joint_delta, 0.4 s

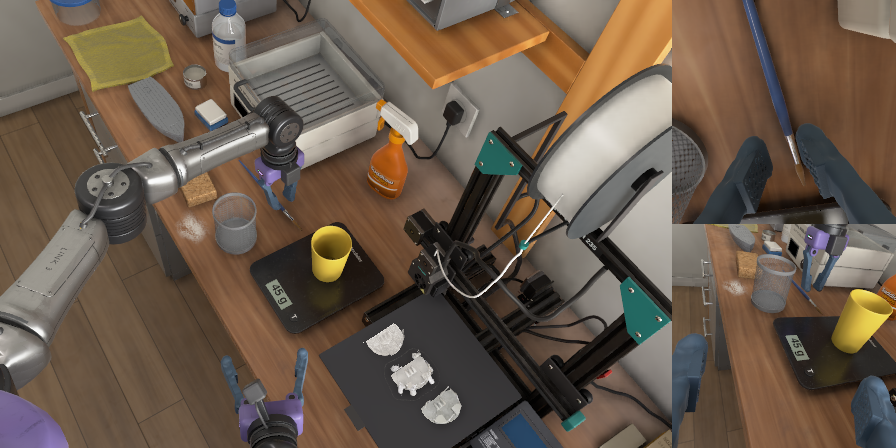R joints 62 12 -84 114 -161 44 -131, 398 183 156, 39 85 -35, 91 -42 0, 100. L joints 81 43 -85 38 92 -84 90, 617 503 46, 1 -9 -100, 100 10 0, 20. Torso joints 141. Camera 226 -117 1090, 36 41 -84, 83 -54 10

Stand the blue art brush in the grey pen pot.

R500500500500500500500500 L474479506477497524496500
